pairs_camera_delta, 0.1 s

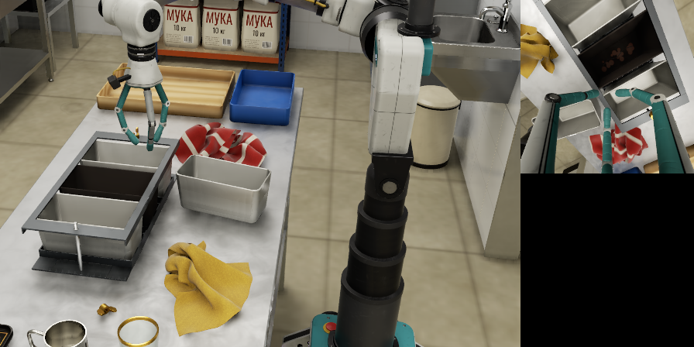R -258 -74 1559, -3 86 51, -35 -49 80, 38, tips 0 -25 200, 22 12 200, -22 12 200. Base. Camera 926, 3 -86 -51

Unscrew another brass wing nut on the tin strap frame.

position x=-12 y=-16 z=+32 rotation rx=-1.0 ry=+24.9 rz=+14.8 grip=-1 thumb thumb_x=+0 thumb_y=+1 thumb_z=+0 index index_x=+0 index_y=+0 index_z=+0 middle middle_x=+1 middle_y=+0 middle_z=-1 | base forward=+0 left=+0 turn_left=+0.0
